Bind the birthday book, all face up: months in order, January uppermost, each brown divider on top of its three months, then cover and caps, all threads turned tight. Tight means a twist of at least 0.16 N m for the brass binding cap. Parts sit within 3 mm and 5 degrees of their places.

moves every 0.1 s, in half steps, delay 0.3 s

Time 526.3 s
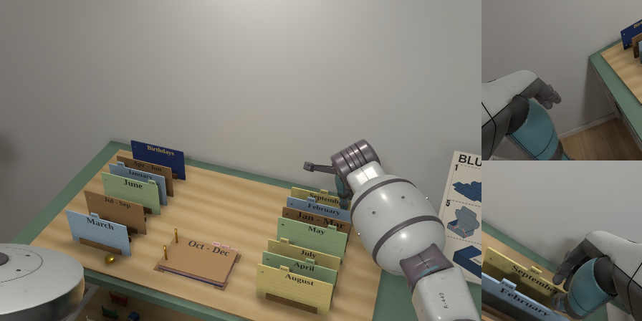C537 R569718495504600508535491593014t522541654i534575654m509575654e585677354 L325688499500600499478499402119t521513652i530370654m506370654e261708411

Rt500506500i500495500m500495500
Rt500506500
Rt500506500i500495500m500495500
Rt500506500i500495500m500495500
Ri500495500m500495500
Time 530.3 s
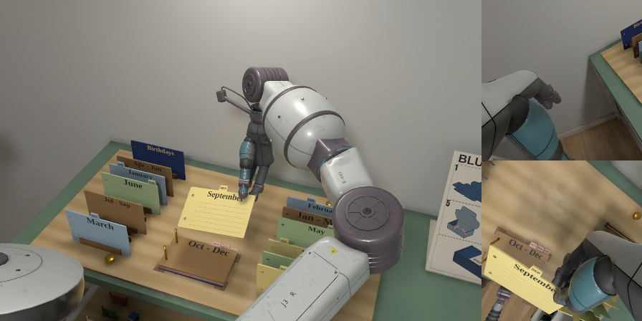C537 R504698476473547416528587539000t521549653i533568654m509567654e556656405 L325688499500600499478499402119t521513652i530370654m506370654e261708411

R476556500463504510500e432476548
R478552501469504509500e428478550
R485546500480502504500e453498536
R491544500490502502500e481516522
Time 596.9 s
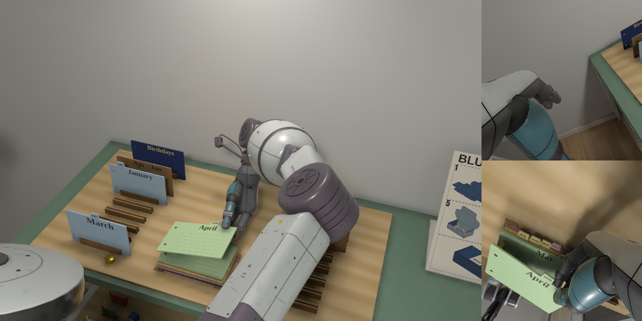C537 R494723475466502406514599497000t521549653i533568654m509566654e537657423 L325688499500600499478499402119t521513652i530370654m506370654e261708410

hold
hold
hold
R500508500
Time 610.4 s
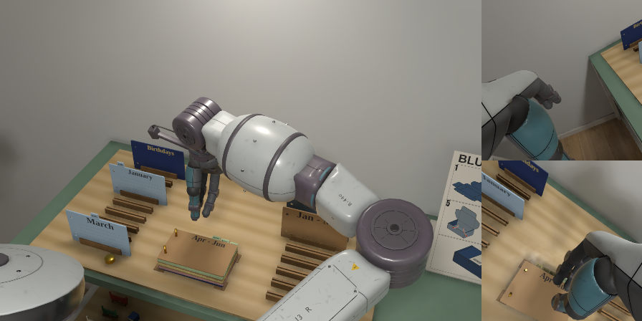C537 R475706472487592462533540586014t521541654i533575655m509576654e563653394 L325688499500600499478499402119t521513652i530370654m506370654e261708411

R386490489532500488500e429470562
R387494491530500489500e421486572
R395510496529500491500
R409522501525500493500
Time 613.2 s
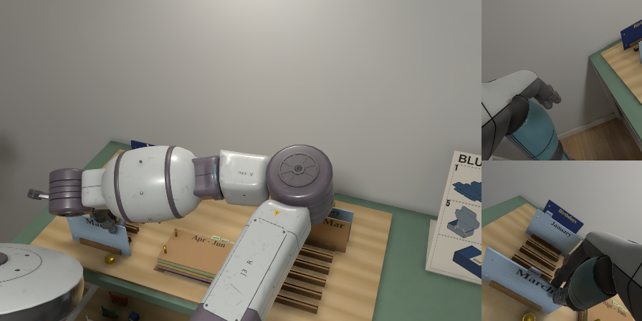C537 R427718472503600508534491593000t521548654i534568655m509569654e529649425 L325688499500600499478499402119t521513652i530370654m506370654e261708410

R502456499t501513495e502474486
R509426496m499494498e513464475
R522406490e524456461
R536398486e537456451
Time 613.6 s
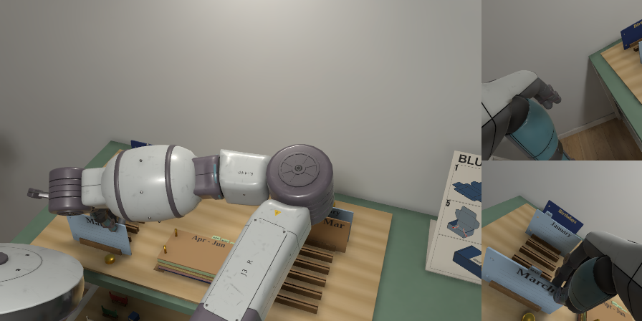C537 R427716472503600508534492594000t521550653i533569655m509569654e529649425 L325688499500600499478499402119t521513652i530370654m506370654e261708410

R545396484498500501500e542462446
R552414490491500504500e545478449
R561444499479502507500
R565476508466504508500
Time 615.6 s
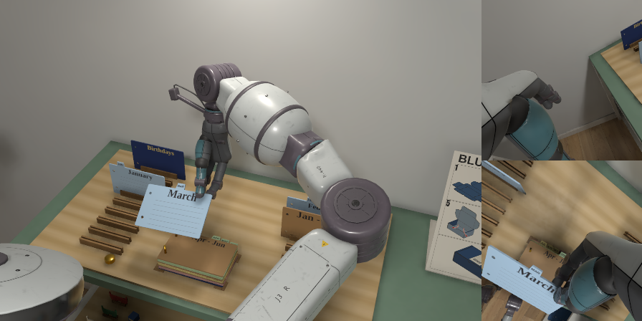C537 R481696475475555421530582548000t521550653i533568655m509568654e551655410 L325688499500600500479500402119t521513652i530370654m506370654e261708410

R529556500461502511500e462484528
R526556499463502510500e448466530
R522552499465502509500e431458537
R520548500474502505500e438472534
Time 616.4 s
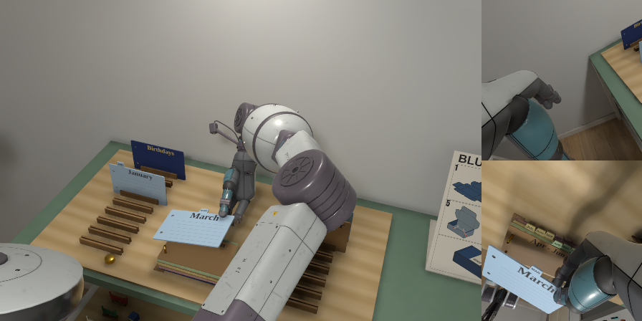C537 R493714475467505406519598499000t521550653i533568655m509568654e535649421 L325688499500600499479499402119t521513652i530370654m506370654e261708410

hold
hold
hold
R500500500
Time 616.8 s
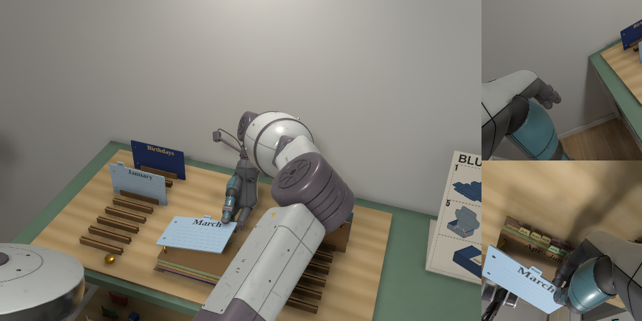C537 R494718475467504406518598498000t521550653i533568655m509568654e534651423 L325688499500600499478499402119t521513652i530370654m506370654e261708410

R499504498
R500512496502500499500e510510498
R500516496501500497500e514518498
R502516499e513520499
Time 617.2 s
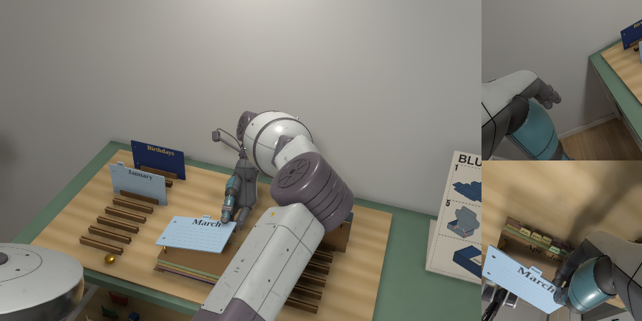C537 R494718475467504406518598498000t521550653i533568655m509568654e534651423 L325688499500600499478499402119t521513652i530370654m506370654e261708410

R500512500e512522501
R500514500e512520497
R500512500e511520500
R500514500e508520503
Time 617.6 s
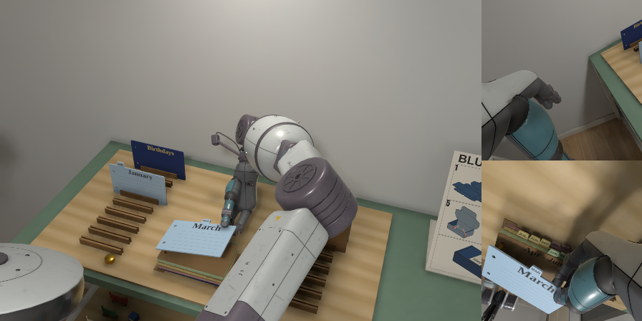C537 R494721475467505406519598498000t521550653i533568655m509568654e536654423 L325688499500600499478499402119t521513652i530370654m506370654e261708410

R500514500e507518501
Re504510500
hold
hold
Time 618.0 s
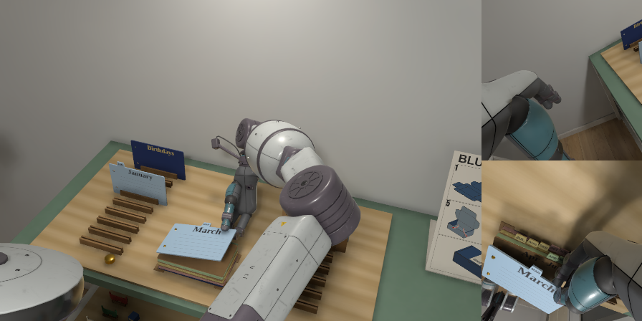C537 R494724475467505406519598498000t521550653i533568655m509568654e538658423 L325688499500600499478499402119t521513652i530370654m506370654e261708410

hold
R500510500
R500518500t501509497i499494498m499496498
R500512500t500503499i500498499m500499499
R500498500t500499500i500501500m500501500
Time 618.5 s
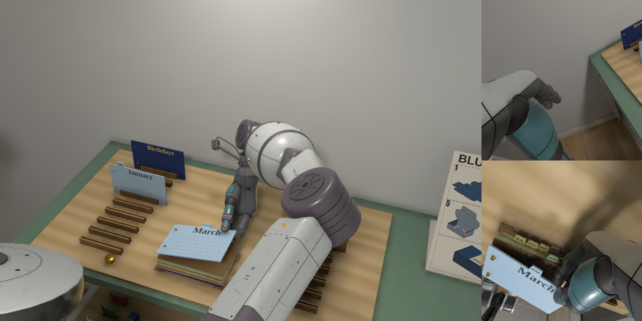C537 R494725475467505406519598498000t521550653i533568655m509568654e539660423 L325688499500600499478499402119t521513652i530370654m506370654e261708410

R500490500
R502490499504498498500i500501500m500501500
R501492497514498496500t500500499i500501500m500501500
R499496494526500495500t500497500i500503500m500503500e533478466
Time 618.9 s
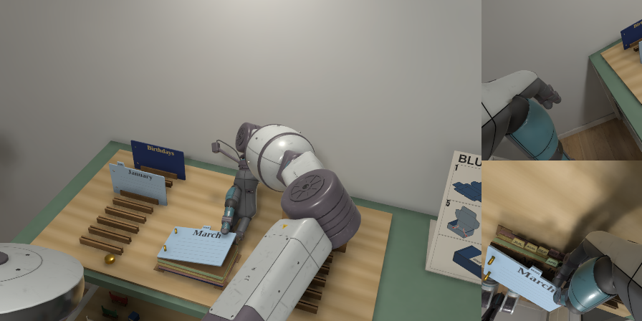C537 R494727475467505406519598498000t521548653i533569654m509569654e539661423 L325688499500600499478499402119t521513652i530370654m506370654e261708410

R499498492534500494500t500493500i500506500m500506500e547482453
R498496490538500492500i500505500
R496498491538500492500i500502500
R497500493539498494500e546486447
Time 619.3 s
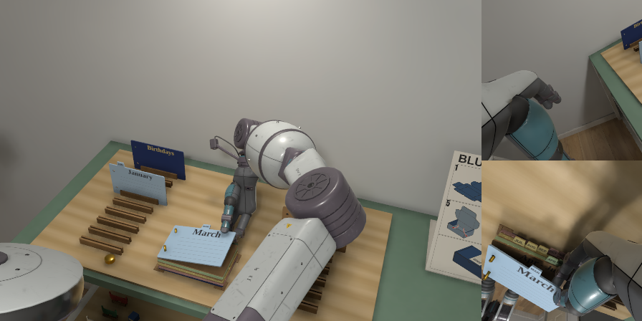C537 R494726474468515406522597508003t521547653i533571655m509571654e542658420 L325688499500600499478499402119t521513652i530370654m506370654e261708410

R499502498539498494500e547498448
R503500503539498494500
R512494517539496494500e535496456
R521484532539496494500e533512466
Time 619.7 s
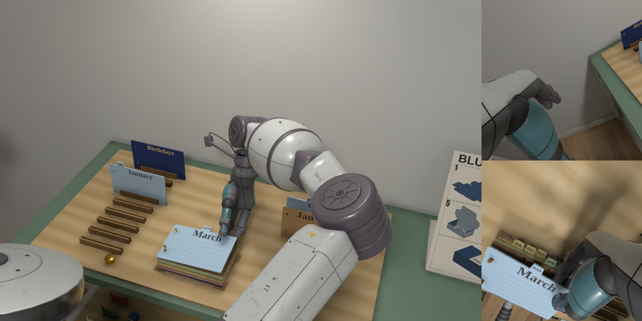C537 R493727473471541414526590534014t521541653i533575655m509576654e551654409 L325688499500600499478500402119t521513652i530370654m506370654e261708410

R534458537538498492500
R545434537536498488500m500499500e528494459
R550418535538498487500e527492457
R553422531536498488500e530510460
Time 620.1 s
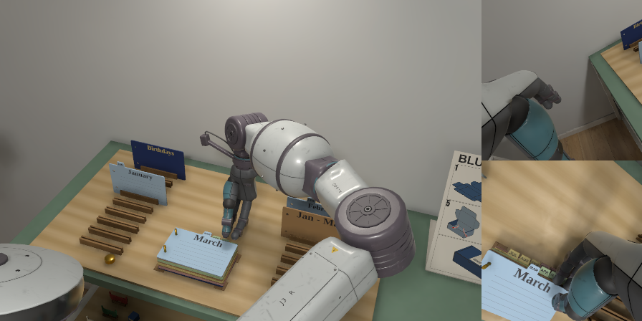C537 R496726477475565428529575559014t521541653i533575655m509576654e559654401 L325688499500600499478500402119t521513652i530370654m506370654e261708410

R567436523536496488500e538522452
R583454515536496488500e547540444
R599470506535498489500
R608484498533498490500
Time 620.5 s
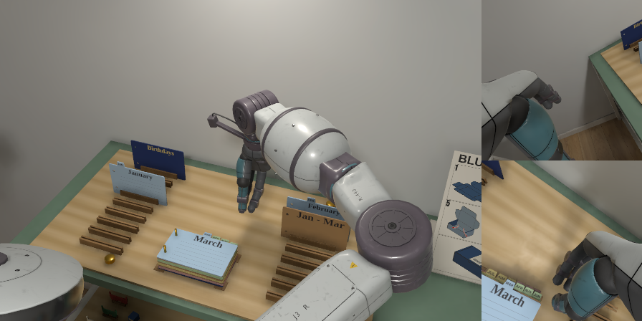C537 R506711486482584449534554577013t521541653i533575655m509575654e565653392 L325688499500600499478500402119t521514652i530370654m506370654e261708410

R610490493532498488500
R609494493530498489500
R607492494531498491500
R609496493531498491500
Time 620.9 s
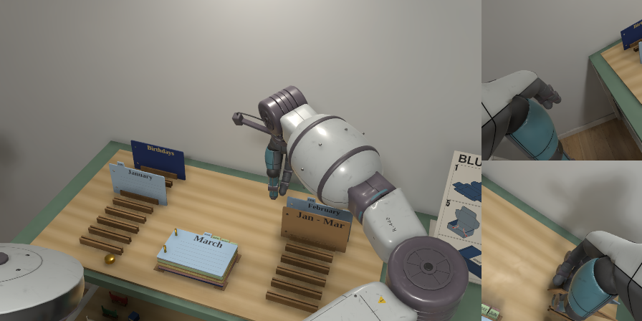C537 R527704489491596472535529589013t521541653i533575655m509575654e575661378 L325688499500600499478500402119t521513652i530370654m506370654e261708410

R603508489528498490500
R588522487525498491500
R564536487517500495500
R539538489512500497500
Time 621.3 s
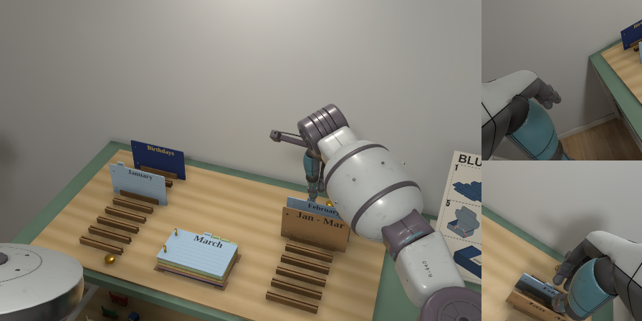C537 R550703488498600494535506593013t521541653i533575655m509575654e583669360 L325688499500600499478500402119t521513652i530370654m506370654e261708410

R517524495
R505508498
hold
hold
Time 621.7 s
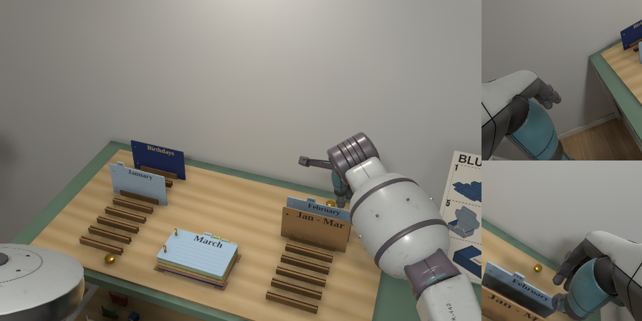C537 R565709486503600508534492594013t521541653i533575655m509575654e586677348 L325688499500600499478500402119t521513652i530370654m506370654e261708410

R498522501
R498542501
R500544500
R500530500
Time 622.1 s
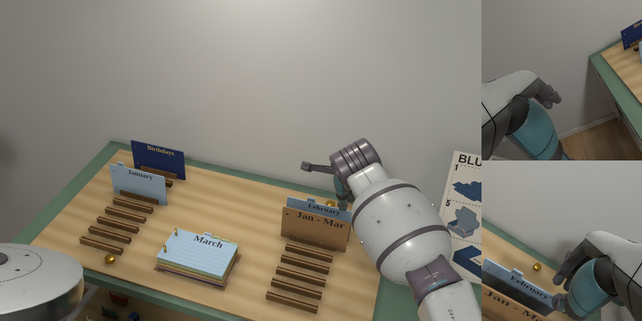C537 R565710486503600509534491593013t521541653i533575655m509575654e587678347 L325688499500600499478499402119t521513652i530370654m506370654e261708410

R500516500
R500506500
hold
Rt500501500i500498500m500499500
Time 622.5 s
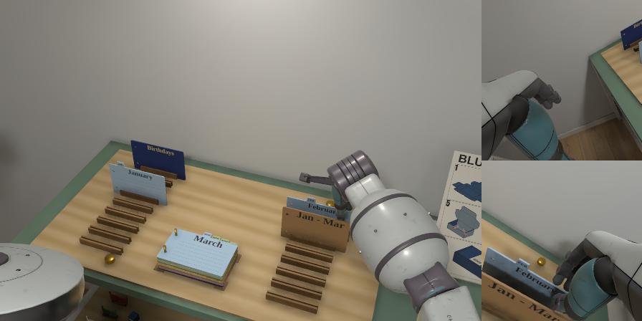C537 R565718486503600508534491594013t521541653i533575655m509575654e587680346 L325688499500600499478499402119t521513652i530370654m506370654e261708410

Rt500504500i500495500m500496500
R500500500
Rt500504500i500495500m500496500
Rt500504500i500495500m500496500
Ri500495500m500496500
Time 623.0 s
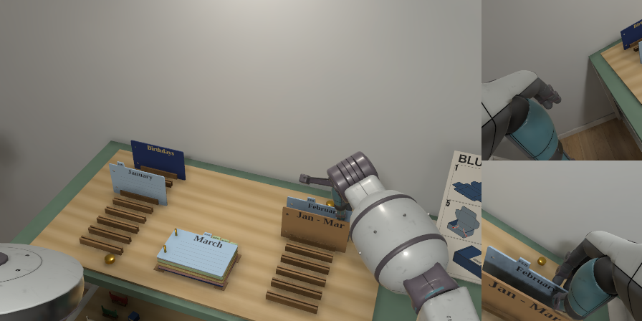C537 R565718486503600508534491593009t521543653i533572655m509573654e587681346 L325688499500600499478499402119t521513652i530370654m506370654e261708410

Rt500504500i500496499m500496500
Rt500499500i500499499m500496500
Rt500503499i500497499m500500499
Rt501509497i499495498m500498498
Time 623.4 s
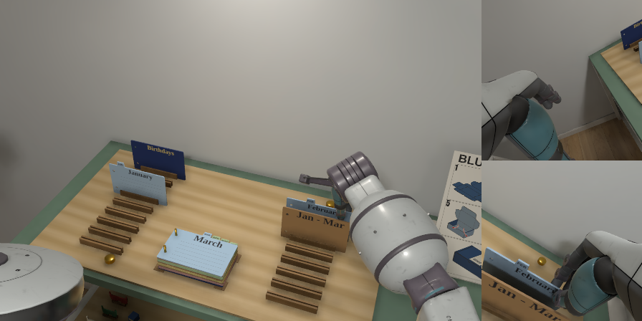C537 R565718486503600508534491593001t521546653i534567655m509568654e587681346 L325688499500600499478499402119t521513652i530370654m506370654e261708410

Rt502515495i498493497m499496497
Ri498493497
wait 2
R500502500
hold
R500496500
R498470501
R496440502
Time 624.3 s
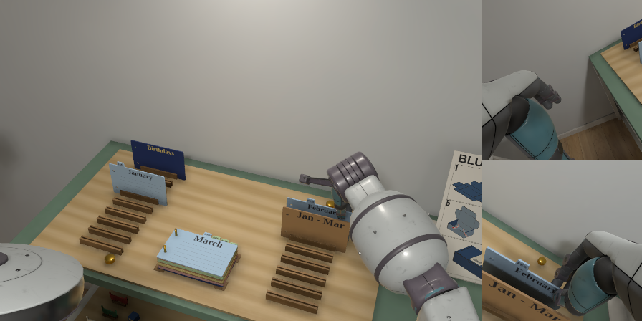C537 R565718486503600508534491593000t521548653i534566654m508567653e587681346 L325688499500600499478499402119t521513652i530370654m506370654e261708410

R483414505e493468523
R467402510e491460528
R458396514499500498500e487454539
R452402515496500500500
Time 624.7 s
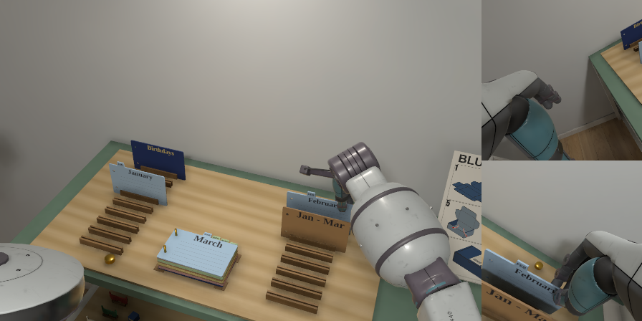C537 R565710486503600509535491593000t521548653i534566654m508567653e587679347 L325688499500600499478499402119t521513652i530370654m506370654e261708410

R442426508484502503500
R435458501473502508500e475472577
R434488494465502509500
R437508491461504511500
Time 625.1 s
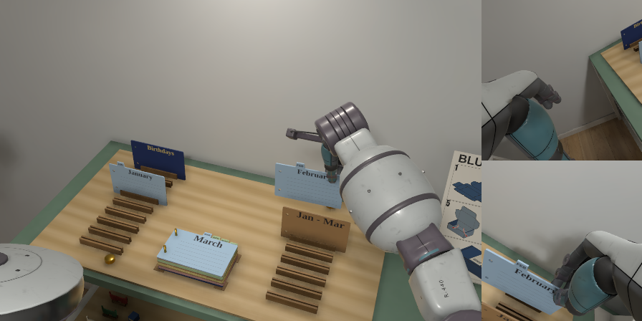C537 R556689489503600506535493594000t521548653i534566654m508567653e584670355 L325688499500600499479499402119t521513652i530370654m506370654e261708410

R438514488458504510500
R438516488458502510500
R438518488461502511500
R438518488461504511500e464472557
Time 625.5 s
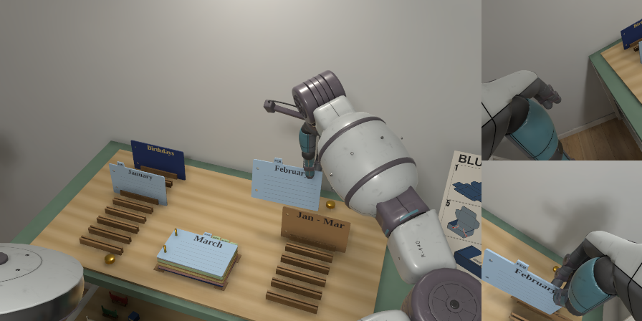C537 R541687486496598481536519591000t521548653i534566654m508567653e579665369 L325688499500600499478499402119t521513652i530370654m506370654e261708410

R440518487461504511500e462468556
R440514487461504511500
R438518488461504511500
R438518488460504509500
